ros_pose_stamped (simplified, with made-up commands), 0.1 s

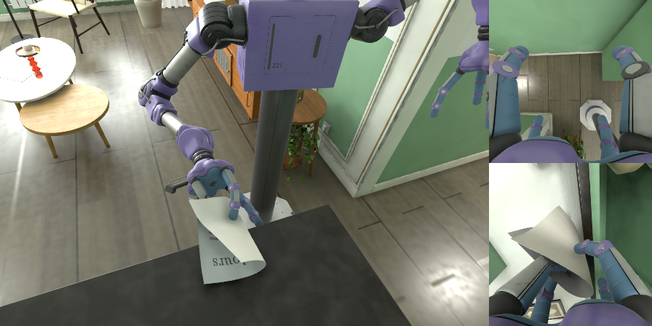R 612 -291 1094, 97 22 -6, -21 79 -57, 73, tips 0 17 154, 23 0 179, 0 109 179, -22 0 179. L 468 414 1265, 43 16 -89, 76 -60 26, 195, tips 0 110 179, 110 0 179, 0 -110 179, -110 0 179. Camera 1013 -343 1722, -67 14 -73, 16 99 5
right_pose: {position: {x: 0.6124, y: -0.2913, z: 1.0942}, orientation: {x: -0.292, y: 0.666, z: -0.133, w: 0.673}}
right_gripper: {position: 0.0732}
right_thumb: {thumb_x: 0.0000, thumb_y: 0.0167, thumb_z: 0.1545}
right_index: {index_x: 0.0228, index_y: 0.0000, index_z: 0.1788}
right_middle: {middle_x: 0.0000, middle_y: 0.1095, middle_z: 0.1790}
right_ring: {ring_x: -0.0224, ring_y: 0.0004, ring_z: 0.1794}
left_pose: {position: {x: 0.4678, y: 0.4145, z: 1.2652}, orientation: {x: 0.862, y: 0.449, z: 0.234, w: 0.031}}
left_gripper: {position: 0.1954}
left_thumb: {thumb_x: 0.0000, thumb_y: 0.1098, thumb_z: 0.1788}
left_index: {index_x: 0.1099, index_y: 0.0000, index_z: 0.1788}
left_middle: {middle_x: 0.0000, middle_y: -0.1099, middle_z: 0.1788}
left_ring: {ring_x: -0.1099, ring_y: 0.0000, ring_z: 0.1788}

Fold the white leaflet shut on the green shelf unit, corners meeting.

right_pose: {position: {x: 0.6118, y: -0.2914, z: 1.0895}, orientation: {x: -0.234, y: 0.685, z: -0.077, w: 0.685}}
right_gripper: {position: 0.0744}
right_thumb: {thumb_x: 0.0000, thumb_y: 0.0162, thumb_z: 0.1556}
right_index: {index_x: 0.0231, index_y: 0.0000, index_z: 0.1791}
right_middle: {middle_x: 0.0000, middle_y: 0.1093, middle_z: 0.1790}
right_ring: {ring_x: -0.0226, ring_y: 0.0004, ring_z: 0.1792}
left_pose: {position: {x: 0.4677, y: 0.4143, z: 1.2652}, orientation: {x: 0.862, y: 0.449, z: 0.234, w: 0.031}}
